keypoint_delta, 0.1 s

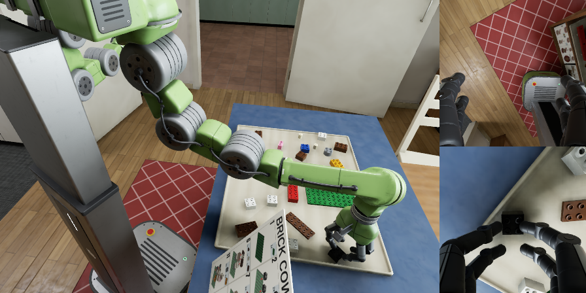R 346 681 380, 0 100 1, -55 0 84, 22, tips 18 -20 144, 18 17 143, -18 18 144, -18 -18 144. L -349 583 1234, 0 100 0, 81 0 -59, 126, tips 18 74 147, 18 -74 147, -18 -74 147, -18 74 147. Base. Camera 1580, 1 65 76, 100 -1 0

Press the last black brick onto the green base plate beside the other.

R500508500509500485491500513t500494502i500510503m500509502r500491502 L500500500499500500499500500 B500500500
